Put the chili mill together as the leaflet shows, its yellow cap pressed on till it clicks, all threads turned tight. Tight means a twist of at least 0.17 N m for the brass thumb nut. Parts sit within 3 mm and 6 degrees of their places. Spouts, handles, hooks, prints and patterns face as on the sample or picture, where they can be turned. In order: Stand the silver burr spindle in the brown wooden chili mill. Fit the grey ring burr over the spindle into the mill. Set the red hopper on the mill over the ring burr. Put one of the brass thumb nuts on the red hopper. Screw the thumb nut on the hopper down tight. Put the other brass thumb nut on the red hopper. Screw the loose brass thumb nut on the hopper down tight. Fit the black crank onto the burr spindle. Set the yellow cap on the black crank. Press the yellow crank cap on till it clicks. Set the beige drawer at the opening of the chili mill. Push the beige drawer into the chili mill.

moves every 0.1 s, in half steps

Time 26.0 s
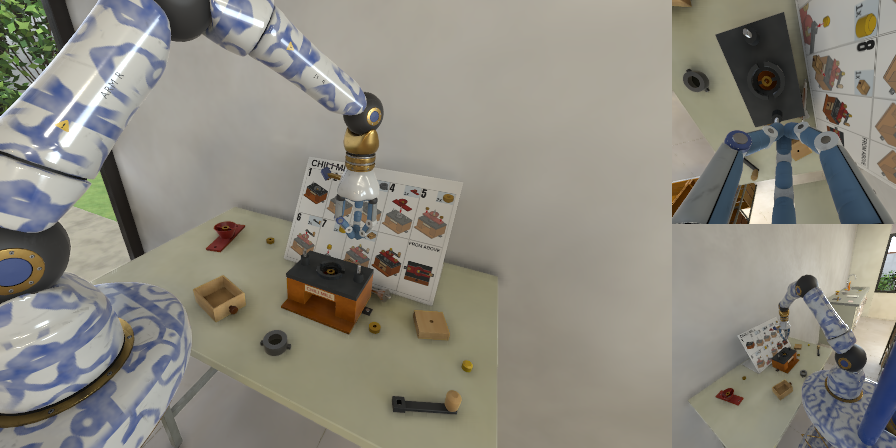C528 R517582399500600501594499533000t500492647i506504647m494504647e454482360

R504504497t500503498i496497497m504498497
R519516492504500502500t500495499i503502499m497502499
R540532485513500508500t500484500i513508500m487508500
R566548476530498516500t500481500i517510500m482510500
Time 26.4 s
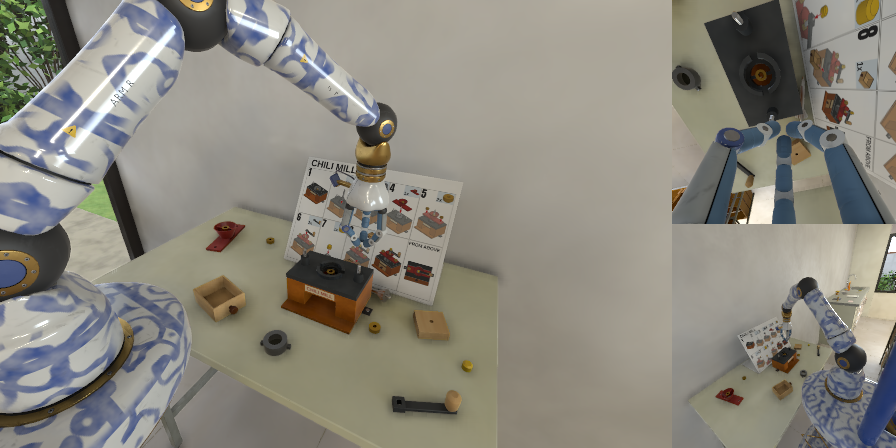C528 R523587397496600508594501534015t500483647i513508647m487507646e459485359

R580562472539496523500t500485500i515508500
R589574469540496521500i509505500
R577578478530498516500
R556580489517498508500
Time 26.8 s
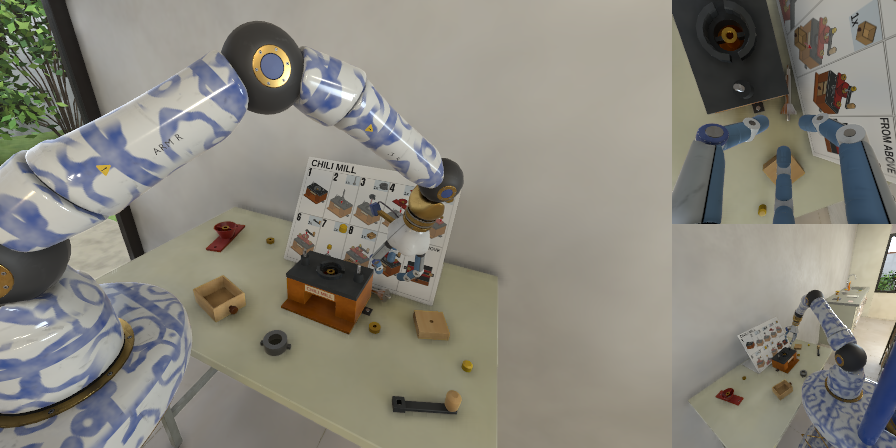C528 R540603392481593531593506537040t500472647i524514647m476514646e482501349

R532576500
R511558509
R499540510
R497518506
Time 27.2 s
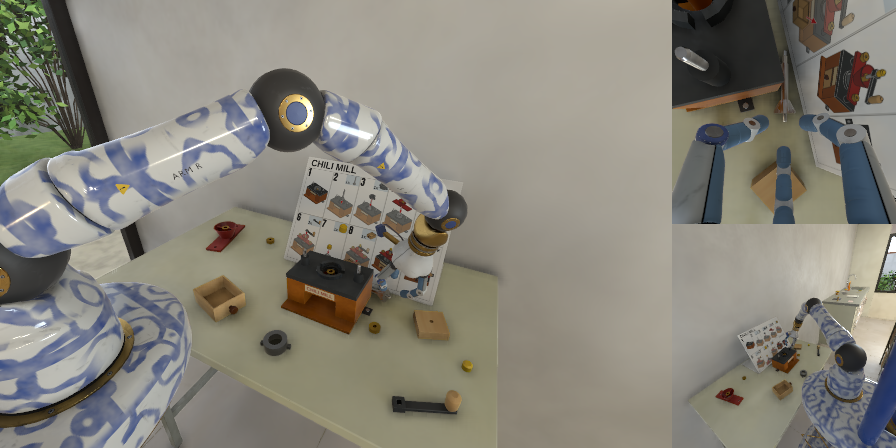C528 R542614393481593533593506537041t500472647i525514647m475514646e488513349

R498504502500500498500
hold
hold
R497510506500500498500
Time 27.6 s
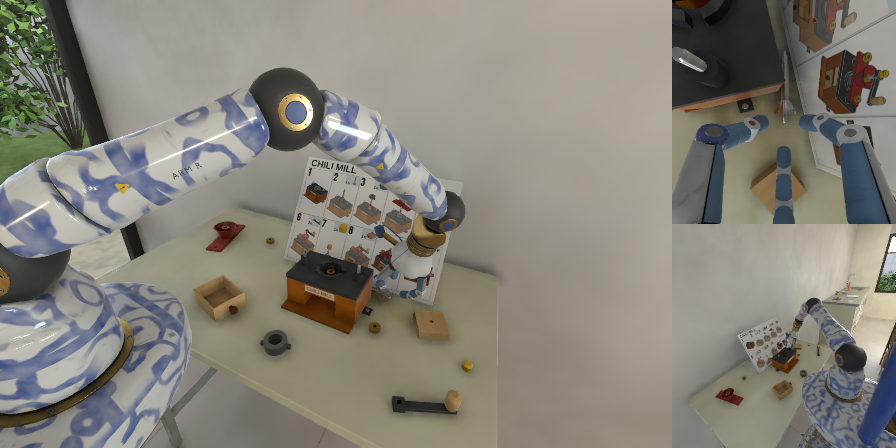C528 R542614394482593533593505537041t500472647i525514647m475514646e488513349

R495522509
R493526511498500498500
R493526511
R493526511
